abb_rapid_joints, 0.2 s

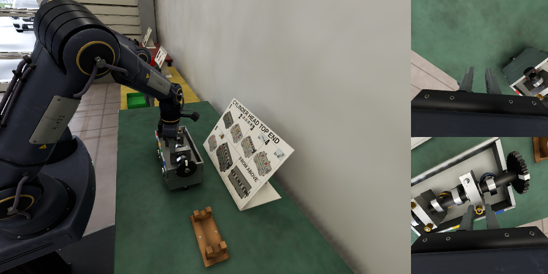R joints -17 41 7 95 -29 55 -113, 471 -58 169, 0 0 -100, -43 -90 0, 21. L joints 26 28 29 96 -37 64 -132, 472 280 207, 0 0 -100, 49 -87 0, 23. Torso joints 578. Base. Camera 297 -611 629, 41 71 -58, 88 -46 5
T_ROB_R: MoveAbsJ [-17.0,41.5,6.9,94.8,-28.7,55.4,-113.4], vmax, fine, tool0;
T_ROB_R: g_MoveTo 21.0;
T_ROB_L: MoveAbsJ [25.9,27.8,29.0,96.4,-37.4,64.0,-131.9], vmax, fine, tool0;
T_ROB_L: g_MoveTo 23.2;
Set_torso [578.3];
Set_base [0.0,0.0,0.0];

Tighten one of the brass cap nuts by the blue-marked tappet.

T_ROB_R: g_MoveTo 0.0;
